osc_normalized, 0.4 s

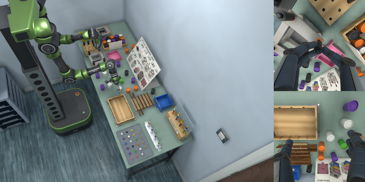R 458 -385 179, 0 0 -100, -9 100 0, 126, tips 0 -75 146, 12 74 147, -12 74 147. L 479 108 164, 0 0 -100, 77 64 0, 9, tips 0 13 144, 12 -14 146, -12 -12 146. Base. Camera 140 -1304 1669, 27 46 -84, 91 -40 7

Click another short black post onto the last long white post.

[0.000, 0.000, 0.000, 0.000, 0.000, 0.000, -1.00, 0.000, 0.000, 0.000, 0.000, 0.000, 0.000, 0.000, 0.000, 0.000, 0.003, -0.002, -0.098, -0.010, 0.038, 0.000, 1.00, 0.000, 0.000, 0.000, 0.000, 0.000, 0.000, 0.000, 0.000, 0.000, 0.000, 0.000, 0.000]
